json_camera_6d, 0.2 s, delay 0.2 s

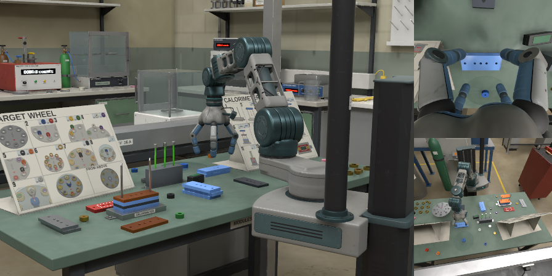R 25 42 2140, 0 99 16, -100 -1 4, 101, tips 0 -60 157, 60 0 157, 0 60 157, -59 0 157. Base. Camera 1342, 1 -99 -16
{"arm": {"position": [0.025, 0.042, 2.140], "rotation": [-0.043, 0.157, -0.987, -0.999, -0.011, 0.042], "gripper": 0.101, "thumb": [0.000, -0.060, 0.157], "index": [0.060, 0.000, 0.157], "middle": [0.000, 0.060, 0.157], "ring": [-0.059, 0.000, 0.157]}, "base": [0.000, 0.000, 0.000]}

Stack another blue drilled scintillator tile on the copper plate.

{"arm": {"position": [0.025, 0.046, 2.144], "rotation": [-0.045, 0.166, -0.985, -0.999, -0.013, 0.044], "gripper": 0.101, "thumb": [0.000, -0.060, 0.157], "index": [0.060, 0.000, 0.157], "middle": [0.000, 0.060, 0.157], "ring": [-0.059, 0.000, 0.157]}, "base": [0.000, 0.000, 0.000]}
